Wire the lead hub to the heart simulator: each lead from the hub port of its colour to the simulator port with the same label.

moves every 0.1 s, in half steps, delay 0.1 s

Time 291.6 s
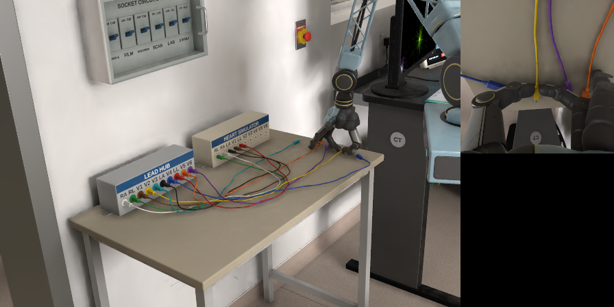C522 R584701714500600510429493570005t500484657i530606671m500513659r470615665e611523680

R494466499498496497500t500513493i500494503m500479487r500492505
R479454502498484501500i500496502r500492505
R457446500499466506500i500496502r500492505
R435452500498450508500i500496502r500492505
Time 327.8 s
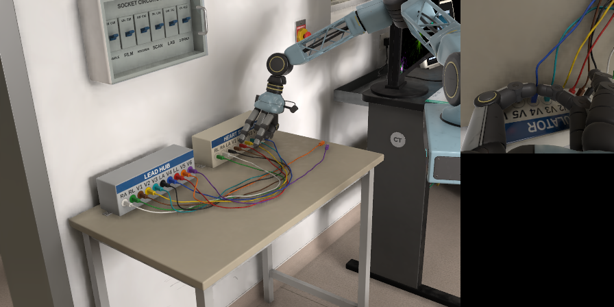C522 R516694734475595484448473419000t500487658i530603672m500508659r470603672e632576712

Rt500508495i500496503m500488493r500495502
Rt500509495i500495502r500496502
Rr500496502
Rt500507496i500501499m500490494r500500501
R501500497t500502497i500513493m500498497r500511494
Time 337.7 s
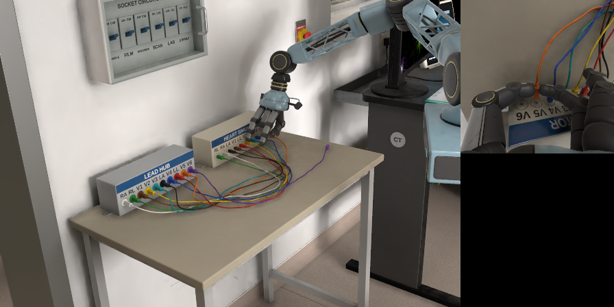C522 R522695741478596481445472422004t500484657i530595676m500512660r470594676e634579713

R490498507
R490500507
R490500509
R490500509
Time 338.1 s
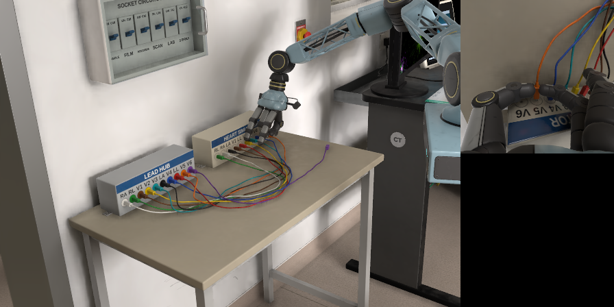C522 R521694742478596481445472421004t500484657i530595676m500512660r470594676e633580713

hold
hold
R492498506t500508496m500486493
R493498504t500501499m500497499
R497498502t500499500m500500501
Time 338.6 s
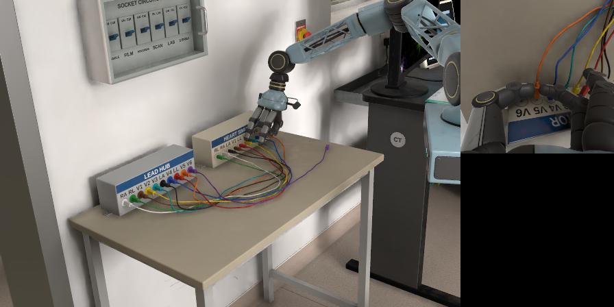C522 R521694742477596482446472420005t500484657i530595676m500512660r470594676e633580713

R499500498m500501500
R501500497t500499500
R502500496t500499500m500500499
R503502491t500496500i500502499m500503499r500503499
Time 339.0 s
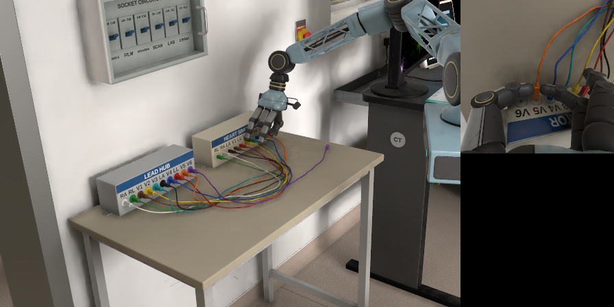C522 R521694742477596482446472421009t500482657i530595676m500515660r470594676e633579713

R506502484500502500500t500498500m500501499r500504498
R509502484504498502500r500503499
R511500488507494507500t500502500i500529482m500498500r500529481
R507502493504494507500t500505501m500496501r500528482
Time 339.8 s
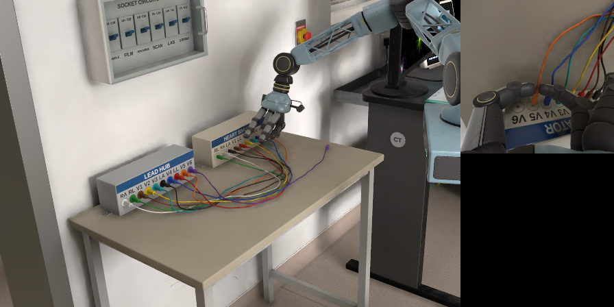C522 R523695739475595484448472419003t500485658i530624657m500511660r470624657e637577713

R493494504t500499500m500499499
R488496508t500504498i500498502m500494496r500498502
R485498513t500508496i500494505m500489493r500493506e489514502
R480498516t500510494i500493506m500487492
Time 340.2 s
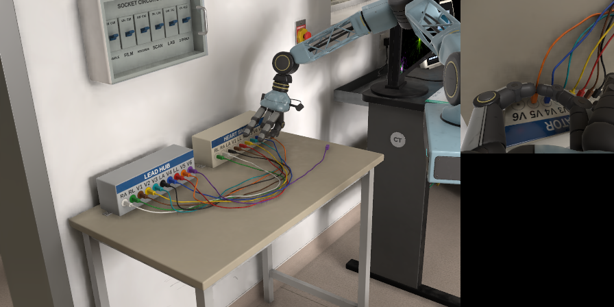C522 R522694740475595484448472419000t500485658i530624658m500508659r470624658e636577713

R478498517t500507496i500492506m500491495r500492506
R476494518t500504498i500492506m500495498r500492506
R478492517t500503498i500492506
R486494512i500495504r500496503
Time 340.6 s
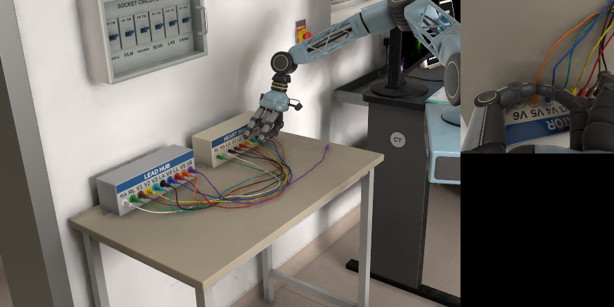C522 R521694740476595483448472419000t500487658i530614665m500509659r470614666e635579713

R495496503i500498501m500495498r500499501
R498496501
R499498498i500502499r500501499
Rr500503498
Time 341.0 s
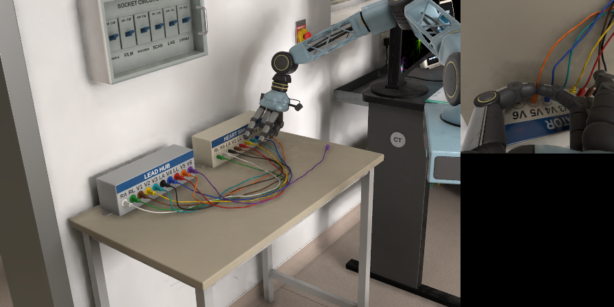C522 R521694740475595484448472419000t500486658i530611667m500508659r470612667e636578713

Ri500502499
Rr500501499
Ri500501499r500503498
Ri500500499
R500498500t500503499i500501499m500497499r500504497
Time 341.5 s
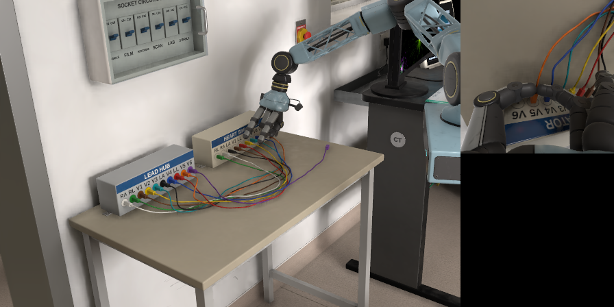C522 R521694740475595484448472419000t500486658i530613666m500508659r470617664e636578713

R502498499t500499499i500505496m500502500r500505496
R503494498t500495500i500510493m500508501r500506494
R506488498t500494500i500510492m500510501r500506494
R512478497500502500500t500494500i500507494r500504496
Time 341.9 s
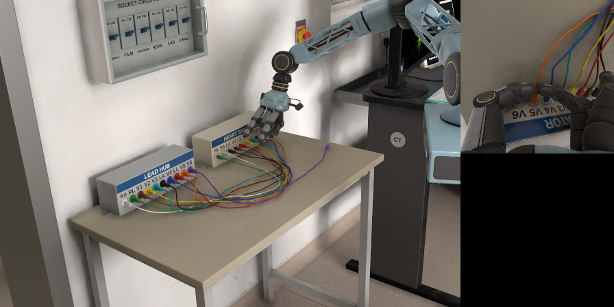C522 R522693740475595484448472419007t500483658i530622659m500514660r470620661e637577713

R520468491501508497500t500497500
R534462482499522496500i500504496e527444487
R548460478500540493500i500503497e532418476
R565470475501554490500e528400467
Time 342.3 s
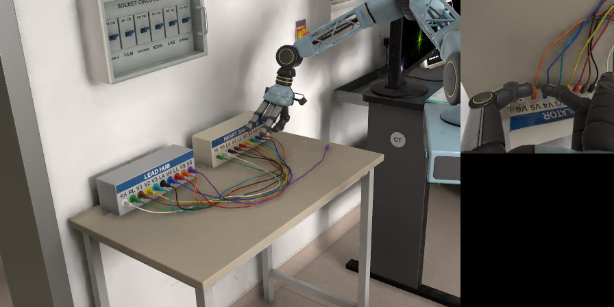C522 R527687738475596486440474425015t500480658i530621660m500518660r470620661e640570711

R574478474501562487500r500505496e517392457
R580488475501564487500i500503497
R581494477501564487500
R582498479501562487500i500503497
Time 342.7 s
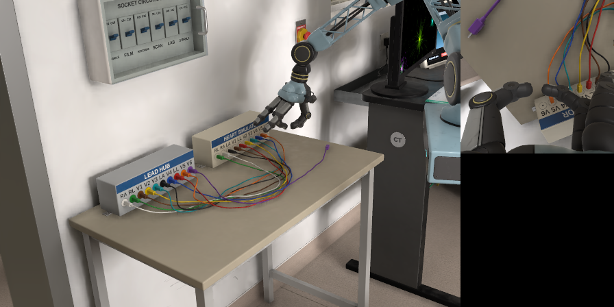C522 R544684733480598499409481462015t500480658i530619662m500518660r470624657e643545701

R579502478498562487500i500503497
R581506477498564487500i500503497e471430454
R579506478500564486500i500506494e465438456
R576506480501558487500
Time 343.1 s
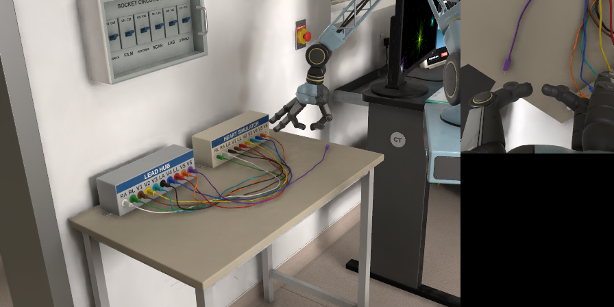C522 R561684728490599506401489505015t500480658i530618663m500518660r470625657e638530691

R565504482501550490500
R553504486500536493500
R539504490501518494500
R524502493
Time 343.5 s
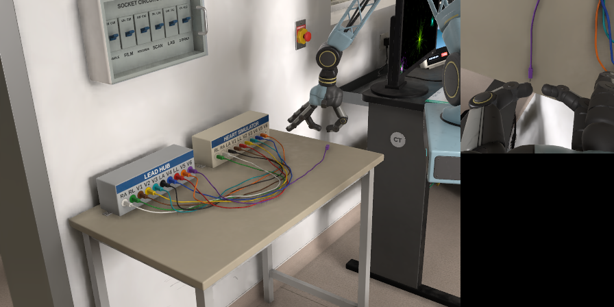C522 R571685726496600509405494531015t500480658i530619662m500518660r470625657e634524686

R512500497499500498500
R504500499
hold
hold
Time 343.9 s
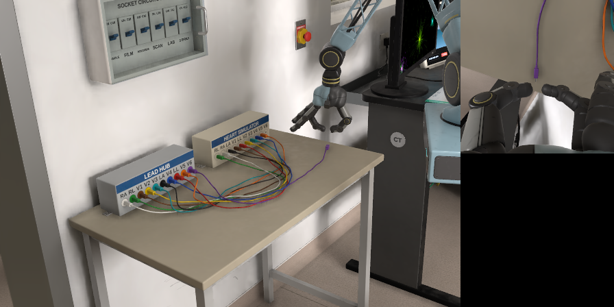C522 R574685725497600508405495531015t500480658i530619662m500518660r470625657e634522685

hold
R498520494
R496542491
R495556489
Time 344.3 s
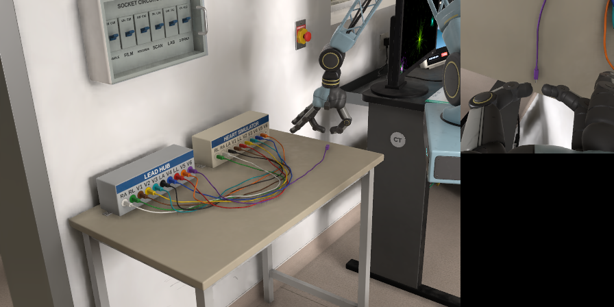C522 R574688724497600508405495531015t500480658i530619662m500518660r470625657e633523686

R494552492e470530520
R497544492e475528517
R499538496
R499528498500498500500
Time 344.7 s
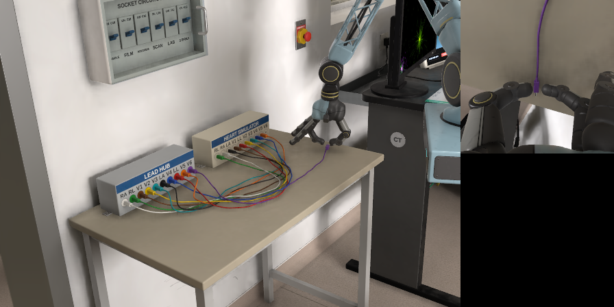C522 R573699723497600508405495531015t500480658i530619662m500518660r470625657e626530690

R500520500
R500512500
hold
hold
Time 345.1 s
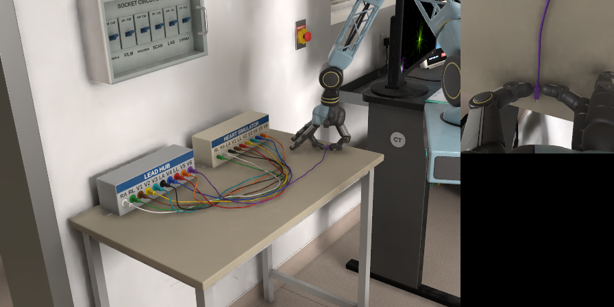C522 R573702723497600508405495530015t500480658i530619662m500518660r470625657e625532691

Rt500501500m500498499
Rt500505500m500494499
Rm500495500
Rm500495500
Rt500499500m500499500r500499500
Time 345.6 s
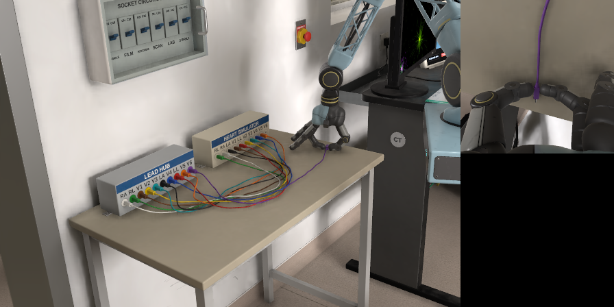C522 R573702723497600508405495530009t500483658i530619662m500515660r470625657e625532691

Rt500501498i500504497m500496497r500497502
Rt500503497i500499500m500492495r500493506
Rt500505497i500495504m500491495r500492506
Rt500506498i500492506r500492506
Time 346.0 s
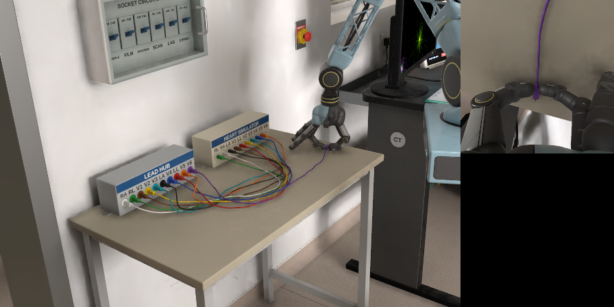C522 R573702723497600508405495530007t500483657i530620661m500513659r470622659e625532691

Ri500492506r500492506
Ri500492505r500492505
Ri500492505m500492496r500492505
Ri500492505r500492505
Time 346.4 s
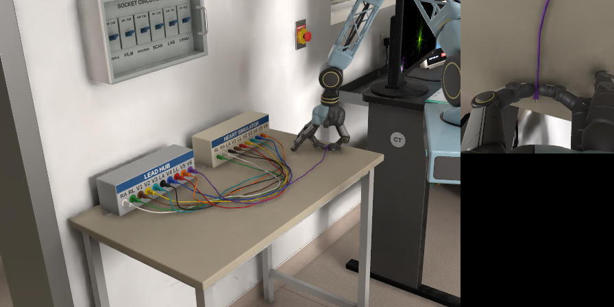C522 R573701723497600508405495530006t500484657i530612667m500513659r470612666e625532691

Rt500505497i500492505r500492505
R502498499t500509495i500492505m500486492
R502490499t500513493i500492505m500480488r500493504
R500478500501498497500r500493504
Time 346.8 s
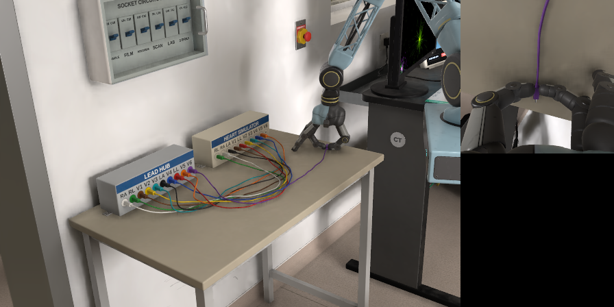C522 R573701723496600508405494530005t500484657i530609669m500513659r470603672e625531691

R496464501500494500500t500513493i500494503m500479488r500494503
R486452505499480503500i500496502r500496502
R475444512497462507500i500497502r500497501
R454448521497448509500t500513492i500496502m500479487e582520522
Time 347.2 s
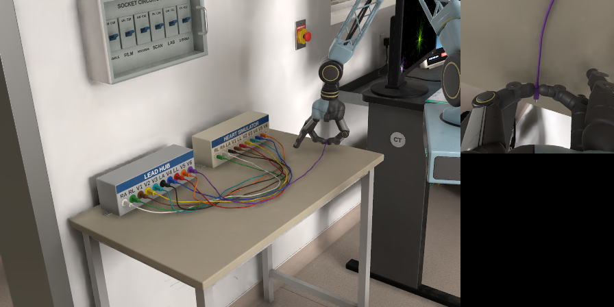C522 R572695723496600508403494525004t500485657i530600674m500512659r470596675e630528689

R437462528498440511500e576546538
R426478533498438511500i500499500
R421494534496438512500i500499500
R421504536496438512500
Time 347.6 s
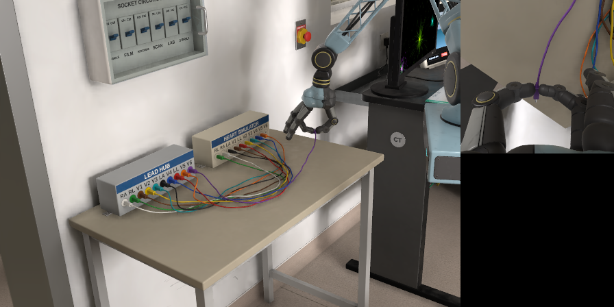C522 R560687728487599503402488486004t500485657i530597676m500512659r470595676e643535695

R423512540497436514500i500498501
R423516540497438514500
R426522540497438514500e497622550
R431524541498442511500e485616542
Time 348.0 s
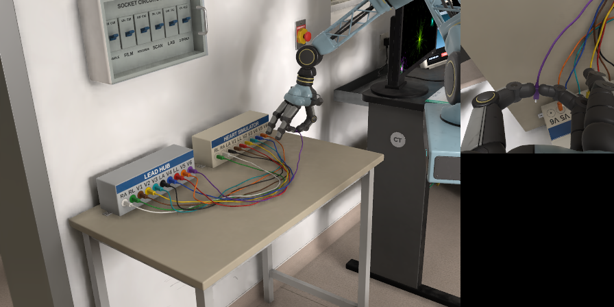C522 R544688735480598492418479446004t500485657i530596676m500512659r470595676e647556706

R442524539498450511500
R452520532498464508500
R465516523501480504500
R476510518
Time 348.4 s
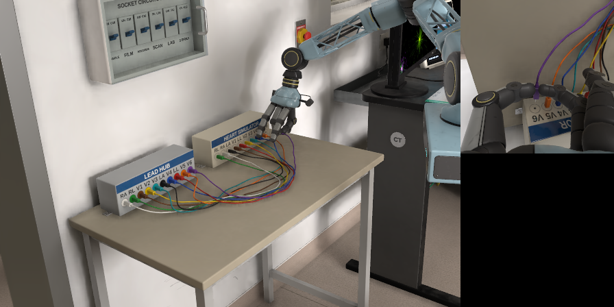C522 R531693743478596481445472421004t500485657i530595676m500512659r470595676e641578713

R486504512
R494500506
R498500501
hold
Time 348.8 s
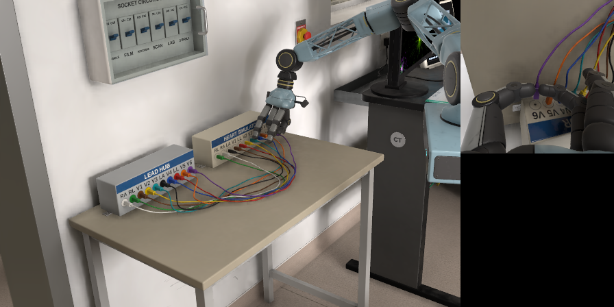C522 R528694746478596482446472420004t500485657i530595676m500512659r470595676e639580714

hold
hold
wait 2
R497498502
R495498503498502501500
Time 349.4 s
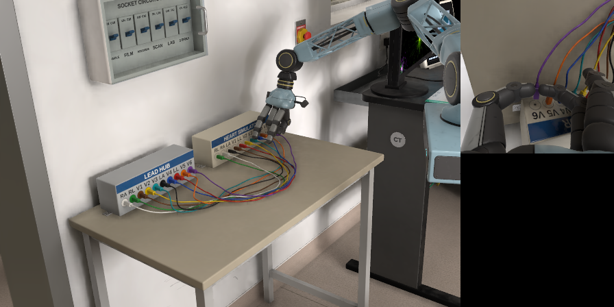C522 R528694745478596482446473420004t500485657i530595676m500512659r470595676e639579714

R493498504
R494500506
R490500507
R490500507
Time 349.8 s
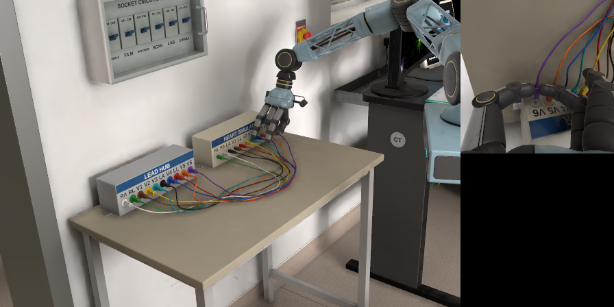C522 R527694747477596481445472421004t500485657i530595676m500512659r470595676e638580714

R488500508
R488500508
R488500508
hold
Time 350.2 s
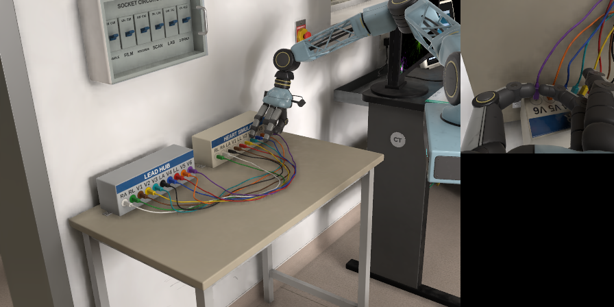C522 R526694748477596481446472421004t500485657i530595676m500512659r470595676e636581714

hold
Rt500511493i500499500m500482489
R493500504t500505497m500492496
R497500502t500499500i500501500m500499500
R499500498i500501500m500501500
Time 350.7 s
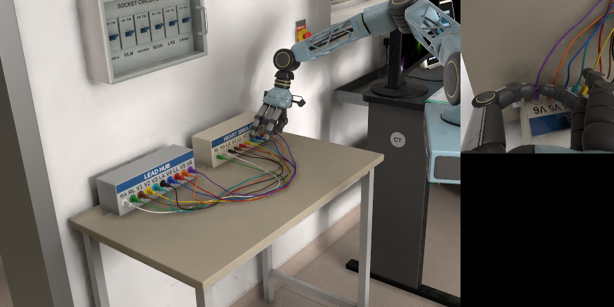C522 R526694748477596482446472421005t500484657i530594677m500513660r470595676e636581714

Rt500499500
R501500497t500499500
R503502491t500498500m500501500
R506502484e512498499
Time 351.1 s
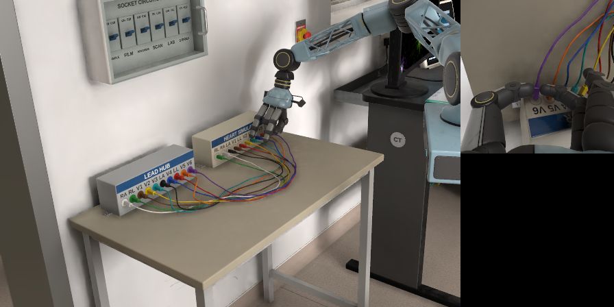C522 R526694747477596482446472421009t500482658i530596676m500514660r470594676e637581714

R508502483504496502500m500501499
R508498490506494506500t500502500i500529480m500498500r500530481
R506498494t500505500m500495500
R503500498502498503500
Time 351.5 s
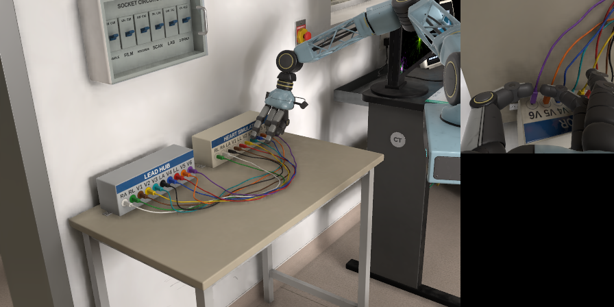C522 R527694745475595484448473419009t500482658i530608669m500514660r470608669e640580714

R500502500t500505500m500495500
R498498501t500499500i500503498m500495500
R495496503t500502499i500499501m500496498r500499500
R493496504t500505497i500494505m500492495r500493506
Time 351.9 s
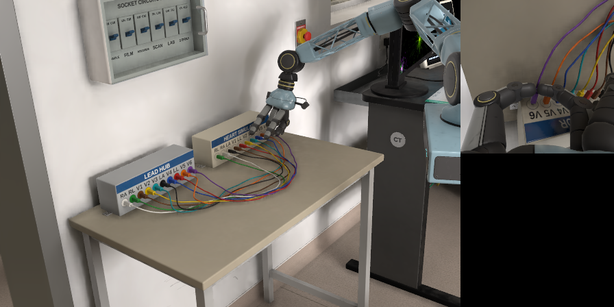C522 R527694745475595484449473418001t500485658i530625656m500509660r470624657e641580714

R491498508i500493506r500493506
R485498513t500504499i500492506m500496498r500492506
R478498515500500500500t500504498i500492506m500495497r500492506
R476496518i500492506m500494497r500492506
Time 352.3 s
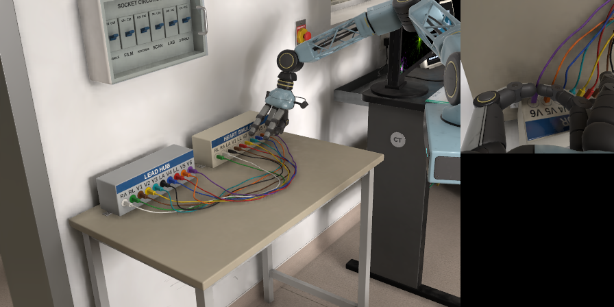C522 R526694746475595483449472419000t500486658i530616664m500508659r470615665e639580714

R476496518t500505498i500492505m500493497r500492505
R478494517i500492505m500492496r500493504
R485496510t500505497i500493504m500491495
R492498503t500506497i500495503m500490495r500496502
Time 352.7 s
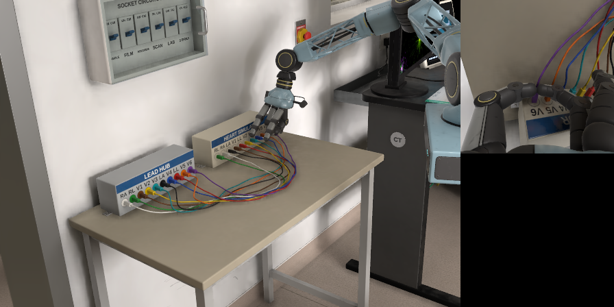C522 R526694746475595483448472419000t500487658i530606670m500509659r470606670e639580714

R496498498i500495503m500489494r500496502
R498500497t500507496i500495503r500495503
Ri500495503m500488494r500495503
Rt500508495i500495502m500488493r500495503
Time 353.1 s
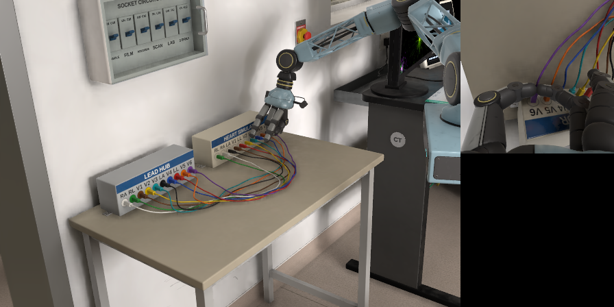C522 R526694746475595484448472419000t500486658i530601673m500508659r470601673e639579714

Ri500495502r500495502
R497500499
Rt500509495i500498501m500488493r500497501
Rt500507496i500501500m500490494r500502500
R499498498t500502497i500512494m500498497r500512494
R503494498t500496500i500520488m500507500r500521488
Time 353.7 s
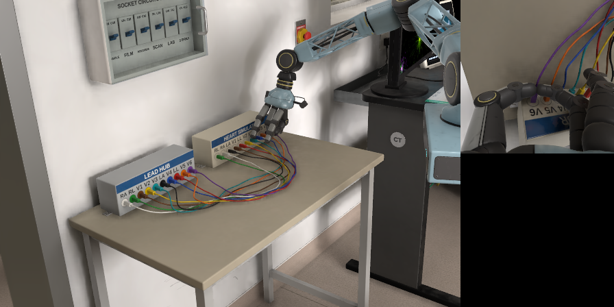C522 R526694746475595484449472419000t500486658i530597675m500508659r470598675e639579714

R508486497t500494500i500521486m500510501r500521486
R509478496t500493501i500516489m500511502r500516489
R512470492t500495500i500511492m500506501r500511491e519484497
R514460486t500498500i500507495
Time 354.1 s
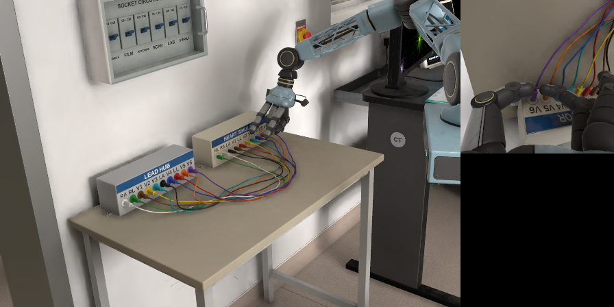C522 R527692745475595484449473419011t500482658i530618662m500516660r470618662e641577713

R524450479r500503497
R533440470502500499500t500498500m500502500
R542434462504498495500t500495500m500506500
R549428458506498491500t500491500i500502498m500509500
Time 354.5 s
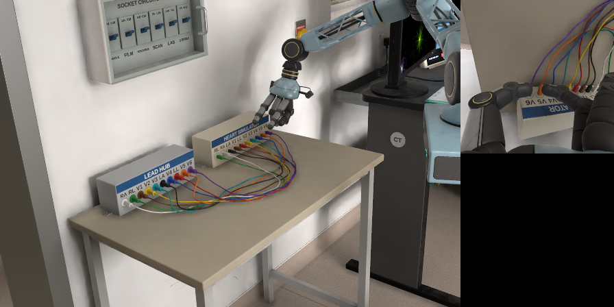C522 R532682741475595484449473418015t500479658i530623658m500518660r470624657e647569711

R551426451508496490500t500489500m500511500e536412464
R556426448509496489500t500487501m500512500e537410458
R558430446509496489500m500510502
R556432448509498489500
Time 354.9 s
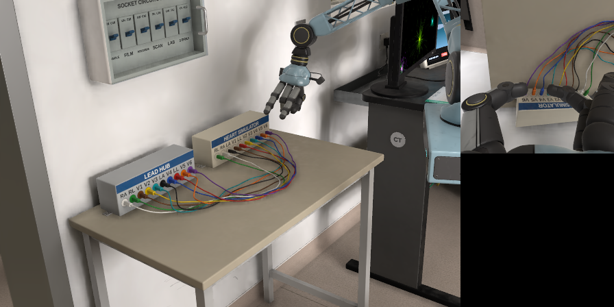C522 R542668732481598490449481416037t500469658i530623659m500529660r470624657e654551704

R554438447509498489500m500503501
R548444453508498490500t500498501
R542454462506498491500e520444458
R533464470503498493500
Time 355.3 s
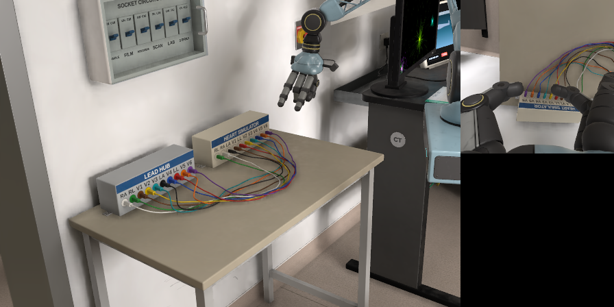C522 R553655722487599497449491414049t500463659i530623659m500535662r470624657e660533692

R526474478501498494500
R514482486
R507492493501500497500
hold
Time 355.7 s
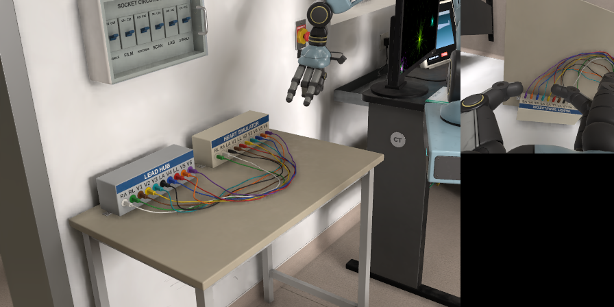C522 R559649717491600499450494414050t500462659i530623659m500536661r470625657e663526687

R500500500
hold
hold
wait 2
R501500502
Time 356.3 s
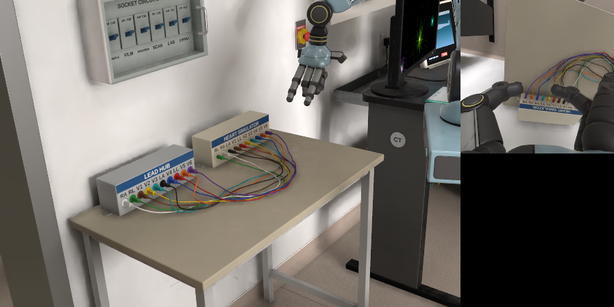C522 R559649717491600499450495414050t500462659i530623659m500536661r470625657e662526686

hold
hold
hold
hold
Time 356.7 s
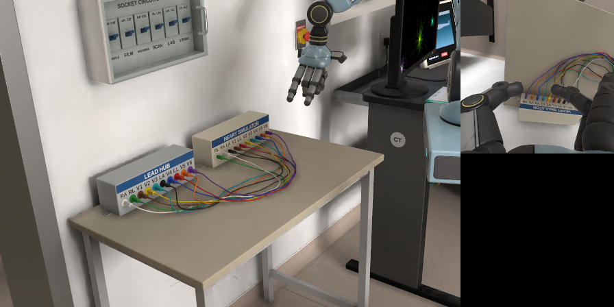C522 R559649717491600499450495414050t500462659i530623659m500536661r470625657e663526686

hold
hold
hold
hold
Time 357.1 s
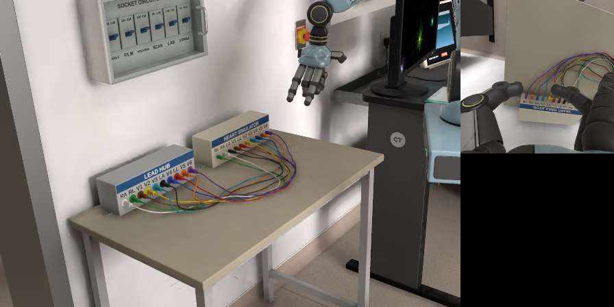C522 R559649717491600499450495414050t500462659i530623659m500536661r470625657e663526686

hold
hold
hold
hold
